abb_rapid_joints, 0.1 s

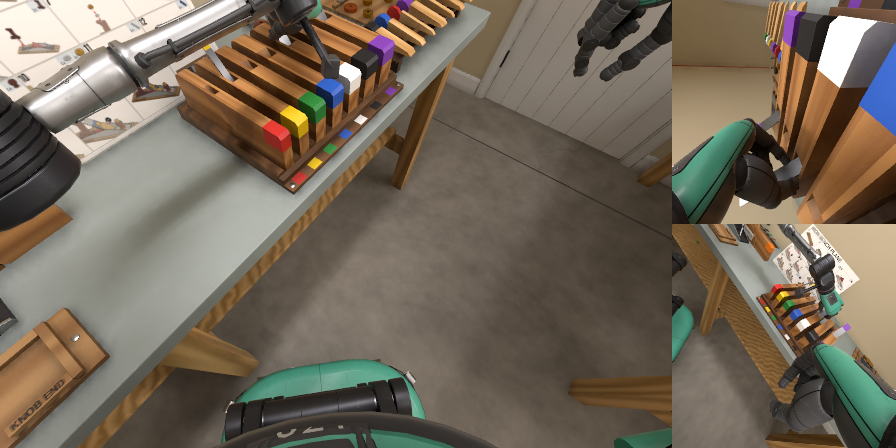R joints 76 82 -47 91 119 -88 -59, 474 -396 969, 1 0 -100, 34 94 0, 8, tips 15 30 125, 16 63 125, 6 44 74, -10 40 66, -22 39 60. L joints 88 8 -76 64 22 -60 5, 745 -1 888, 54 49 -68, -70 71 -4, 9, tips 15 -29 125, 16 -61 126, 6 -44 67, -10 -42 59, -22 -40 54. Torso joints 171. Base. Camera 167 -11 1195, 47 -9 -88, -14 -99 3
T_ROB_R: MoveAbsJ [76.4,82.4,-47.4,91.2,119.1,-87.8,-59.2], vmax, fine, tool0;
T_ROB_R: g_MoveTo 8.2;
T_ROB_R: Set_thumb [14.8,30.3,124.5];
T_ROB_R: Set_index [15.6,63.0,125.0];
T_ROB_R: Set_middle [6.5,43.9,74.1];
T_ROB_R: Set_ring [-10.1,40.0,65.8];
T_ROB_R: Set_little [-21.6,39.1,59.5];
T_ROB_L: MoveAbsJ [87.9,8.1,-76.0,64.4,21.8,-60.4,4.7], vmax, fine, tool0;
T_ROB_L: g_MoveTo 8.8;
T_ROB_L: Set_thumb [15.5,-28.6,124.5];
T_ROB_L: Set_index [15.5,-61.1,126.2];
T_ROB_L: Set_middle [6.4,-43.6,67.0];
T_ROB_L: Set_ring [-9.8,-41.8,59.2];
T_ROB_L: Set_little [-21.7,-40.3,53.5];
Set_torso [171.2];
Set_base [0.0,0.0,0.0];

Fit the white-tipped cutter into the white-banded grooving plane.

T_ROB_R: MoveAbsJ [77.8,75.7,-47.7,90.6,115.4,-88.0,-56.7], vmax, fine, tool0;
T_ROB_R: g_MoveTo 8.1;
T_ROB_R: Set_thumb [14.7,30.4,124.5];
T_ROB_R: Set_index [15.4,63.2,125.0];
T_ROB_R: Set_ring [-10.2,39.9,65.7];
T_ROB_R: Set_little [-21.7,39.1,59.3];
T_ROB_L: MoveAbsJ [89.4,8.3,-77.1,65.5,23.5,-61.5,5.5], vmax, fine, tool0;
T_ROB_L: g_MoveTo 10.2;
T_ROB_L: Set_thumb [16.0,-28.4,124.6];
T_ROB_L: Set_index [15.7,-61.9,126.2];
T_ROB_L: Set_ring [-9.9,-41.9,59.1];
T_ROB_L: Set_little [-21.4,-40.3,53.4];
